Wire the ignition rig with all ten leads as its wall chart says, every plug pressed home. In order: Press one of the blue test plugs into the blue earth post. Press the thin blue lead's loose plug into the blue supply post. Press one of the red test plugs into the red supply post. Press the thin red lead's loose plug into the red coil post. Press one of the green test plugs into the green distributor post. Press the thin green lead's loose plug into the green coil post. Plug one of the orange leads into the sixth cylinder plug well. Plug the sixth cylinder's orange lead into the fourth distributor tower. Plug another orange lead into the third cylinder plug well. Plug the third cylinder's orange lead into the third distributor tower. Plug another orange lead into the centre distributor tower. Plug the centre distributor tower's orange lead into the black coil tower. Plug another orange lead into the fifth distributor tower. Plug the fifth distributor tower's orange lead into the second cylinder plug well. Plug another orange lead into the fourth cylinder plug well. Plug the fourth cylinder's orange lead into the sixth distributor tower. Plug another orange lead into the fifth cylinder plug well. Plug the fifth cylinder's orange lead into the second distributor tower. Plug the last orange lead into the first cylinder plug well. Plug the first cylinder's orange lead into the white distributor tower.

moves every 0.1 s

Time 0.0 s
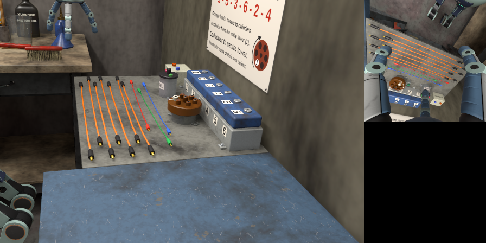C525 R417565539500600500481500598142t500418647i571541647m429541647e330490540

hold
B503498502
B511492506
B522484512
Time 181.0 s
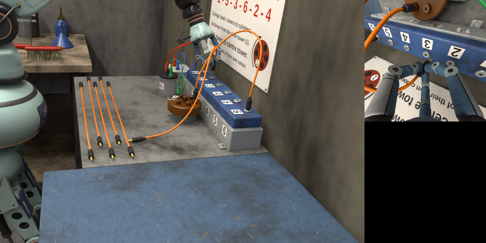C525 R536593573544585471515525596009t500486645i506503643m487508646e436507555

R517513489497498497500
R510508493t499510495i502500501m509487493
R504504497t499508496i504501502m507490495
R501502499t499509496
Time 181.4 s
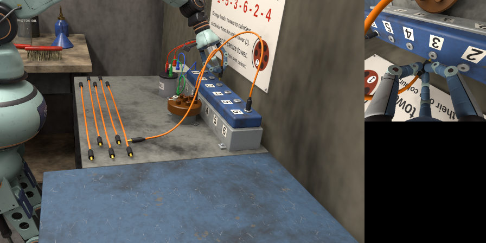C525 R542596570547583469514527595010t500485645i508503643m487508646e439511555

R500500500499500500500t500505498i500501500m505494497
Ri498501499
hold
hold
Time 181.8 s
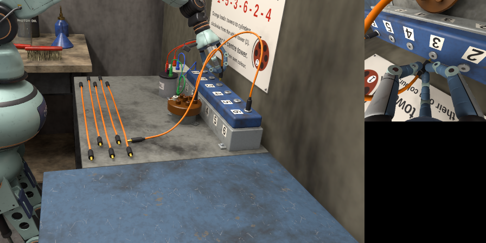C525 R542596570547583469514528595011t500485646i508504643m487509646e439512555

hold
hold
hold
R500503501499500501500
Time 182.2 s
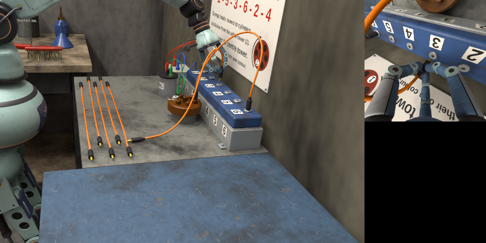C525 R542596570547583469514528595010t500485646i507504643m487509646e439512555

R500506502497500502500
R500507502
R500506501499500501500
R500506499
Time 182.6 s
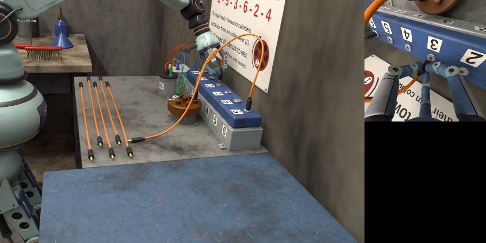C525 R542599570545583466514531594010t500485646i507504643m487509646e440514556

R501505499
R501504500
R500504500
Rt500506497m504494497
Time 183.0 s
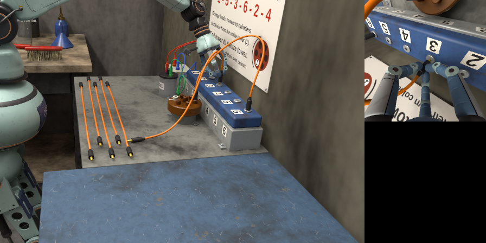C525 R542601570545583466514531594010t500485646i507504643m487508646e441515556

Rt500507497m505493497
Rt500508496i497499499m506492496
Rt500509496i496498498m508491495
R500503500t500512494i493496496m511488493
R500505500t500517490i487492490m518484487
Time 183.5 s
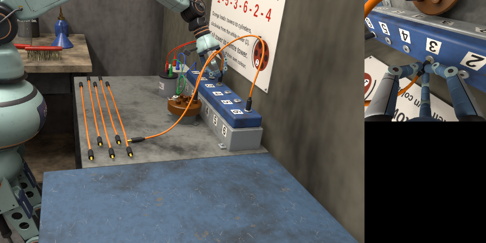C525 R542601570545583466514531594008t500486645i505503642m487508646e441516556

R500507500t500520488i485491488m521483484
R500509501m522484484
R500511500i488493492
R500512500i490493493
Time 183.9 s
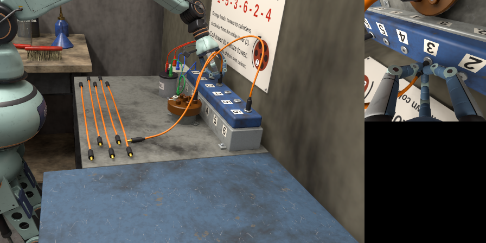C525 R541603571545583466514531594005t500486645i502502639m486507646e441516557

R500513500t499519489
R501512500
Rt499519489i492494494m524486483
Rt500518490i489493492m525488483
hold
R501509499t500513493i492495494m519490488
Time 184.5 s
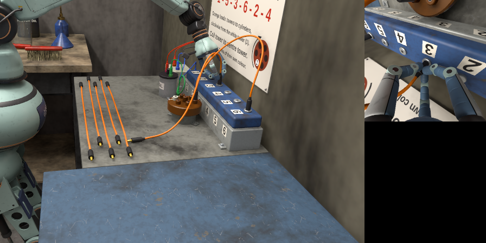C525 R541604571546582466514531594005t500486645i501501639m486506645e441517557

R501506499t500505498i497498498m507496497
R501503499t500499500i501501500m499500500
R501502499t500497500i503502500m498501500
Rt500496500i505503501m496502500
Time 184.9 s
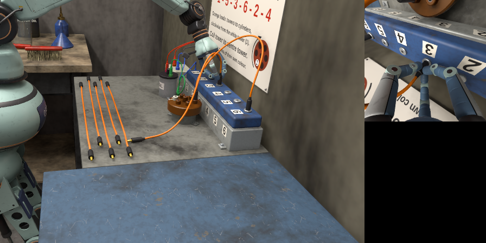C525 R541604571545583466514531594008t500484645i501502639m484507646e441517557

Rt500493500i512507504m495504500
Rt500492501i513507506m495505501
R501500500t500496501i512506505m498503500
Rt500499501i508504504m500501501
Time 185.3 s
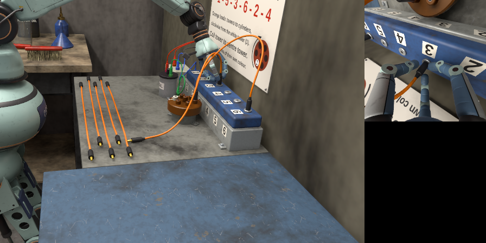C525 R541604571545583466514531594028t500476646i515509644m479511646e441517557

Ri505503502
hold
Ri502501501
hold
R499500500t500501500m501500499
R495497503t500505498i493496497m508496497
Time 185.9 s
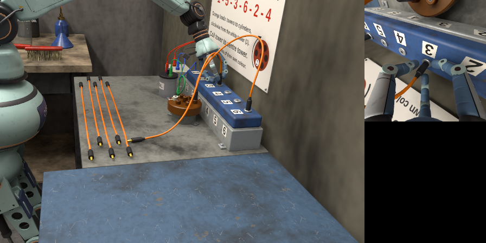C525 R541604571545583466514531594031t500477646i520512647m480511647e441517557

R490492506499502501500t500503500i498499500m502499500
R481486507499504502500t500507498i490494496m509495496
R473482505499505503500t500500501i501501501m498501501
R467478495498508505500i502501501
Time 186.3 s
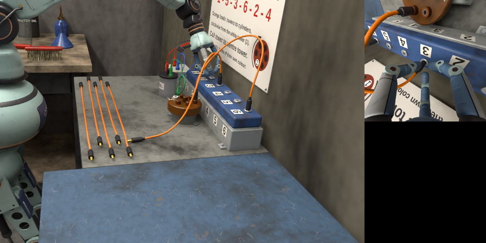C525 R534599573541583463517533593017t500482645i513508645m486508644e437511558

R465478482498511507500
R467481470498512508500
R471484462497512508500
R475486458497512508500
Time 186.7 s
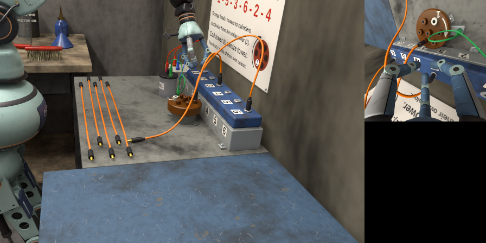C525 R520591564528585456527537589024t500480646i517510646m482510646e431501554

R476485457497512508500
R477484457497512508500
R477482457497512507500
R477481458497512507500
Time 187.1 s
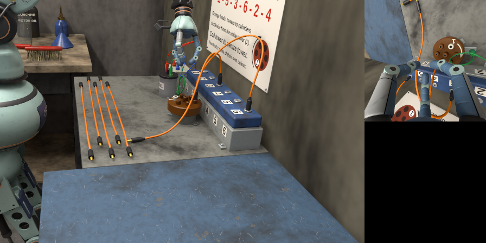C525 R508583543509586449539544581025t500480646i517510646m482510646e428494546

R477481458497511508500
R478480459497511508500
R479479459497512508500
R479481460497512508500
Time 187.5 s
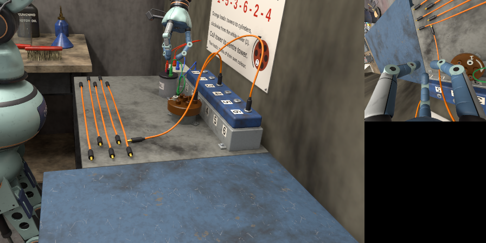C525 R497574525490583446546552572025t500480646i517510646m482510646e425489538

R479484461497513508500
R480492462496514508500
R483501466496514509500
R486515472496514510500
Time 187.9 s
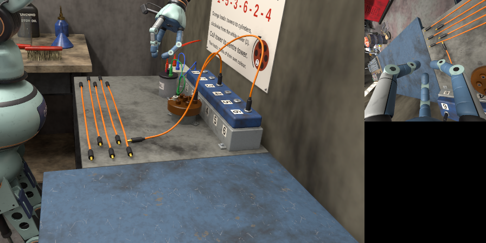C525 R488570509469579446553561559025t500480646i517510646m482510646e426489531

R490528479496515509500
R495539486496514508500
R498545492497513508500
R499550497498512508500
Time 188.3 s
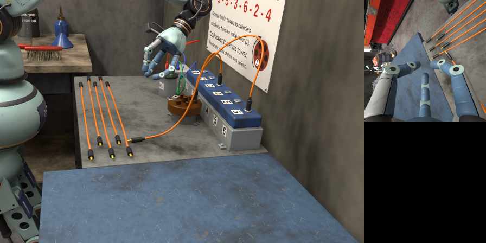C525 R484586502448570452555571544025t500480646i517510646m482510646e439501527

R501551499498510507500
R500553499497510506500
R499552499497509505500
R498552498498509505500
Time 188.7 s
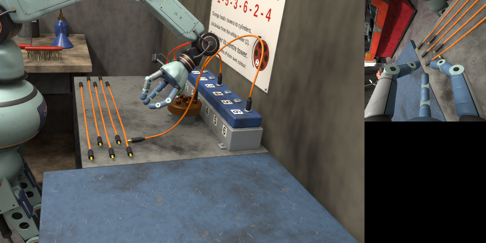C525 R483608502434562458553578532025t500480646i517510646m482510646e451522525

R498551497499508504500
R497544497499506503500
R497533498499504502500
R497522499500502501500
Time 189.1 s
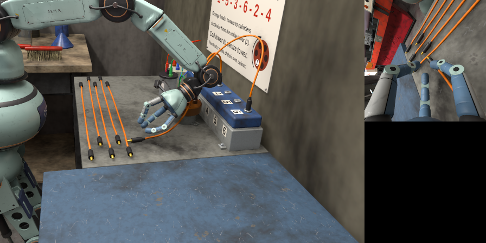C525 R482626501427558463552581526025t500480646i517510646m482510646e457540523

R498513499
R499507500500500500500
hold
hold
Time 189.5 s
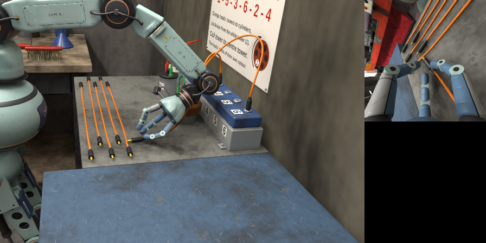C525 R481631501426557464551582525025t500480646i517510646m482510646e457543523

hold
hold
R497502498
R494504497500499500500
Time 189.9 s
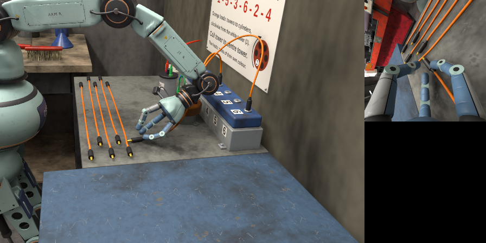C525 R480632500426557464551582525025t500480646i517510646m482510646e457542523

R494507497
R495511498500499500500
R497511498
R499509499
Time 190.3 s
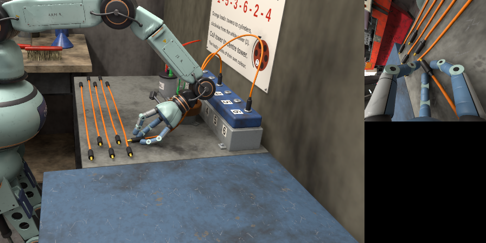C525 R479635500427557463551582526024t500480646i518509646m482509646e457543523

hold
Rm500502501
Rt500504500i496501501m504501501
hold
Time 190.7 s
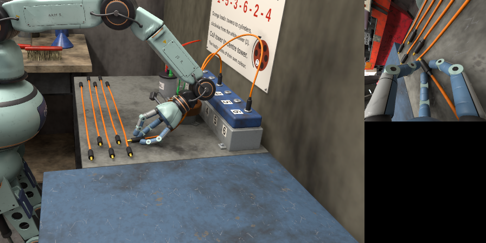C525 R479636500427557463551582526022t500481646i517507646m483507646e457543523

Rt500504501i496500501m504500501
Rt500501500i498502500m502502500
Rt500503498i494499497m506499497
Rt500507496i489496494m511496494
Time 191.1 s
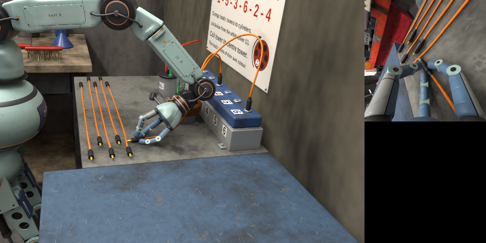C525 R478636500427557463551582526014t500486645i514506646m486506646e457543522

Rt500511494i484493491m516493491
Rm515494492
Rt500506497
Ri485495492m515495492
hold
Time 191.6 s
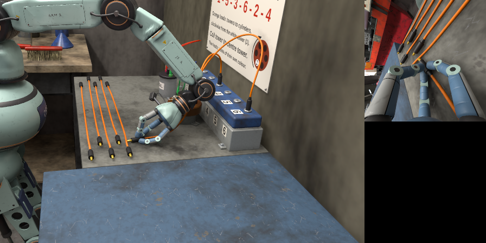C525 R478636500427557463551582526010t500490643i513504645m487504645e457544522

hold
R500496500
R500491500
R500484500i485496492
R500480500
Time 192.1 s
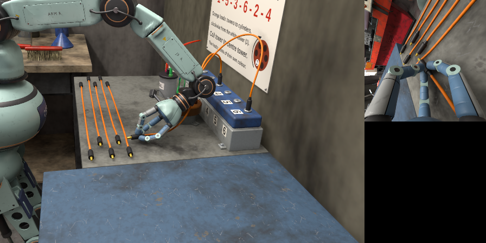C525 R478632500427557463551582526010t500490643i513504645m487504645e457540522

R500486500
hold
R500500500
hold
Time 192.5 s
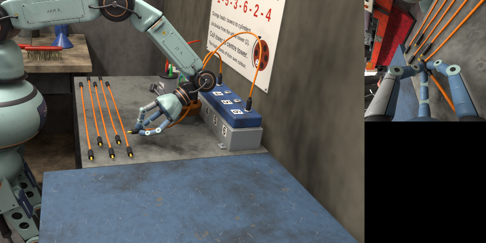C525 R478629500427557463551582526010t500490643i513504645m487504645e456537522

Rt500505498i484496492m516496492
hold
R500499500
R500493500500501498500
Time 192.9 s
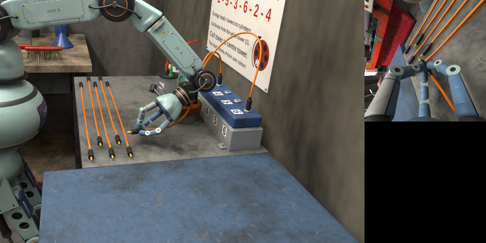C525 R478629500427557463551582526009t500490644i513505645m487505645e456537523

R500485500500502496500
R500475501499503494500
R500467503499505492500
R502460506499507489500i484496492
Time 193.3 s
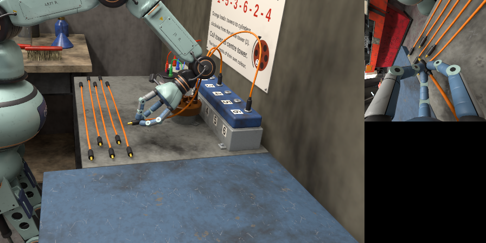C525 R479619500431563466559577523009t500490644i513505645m487505645e453525522

R503458509498508486500
R504462514498509485500
R506469518498509484500
R508478521498509484500
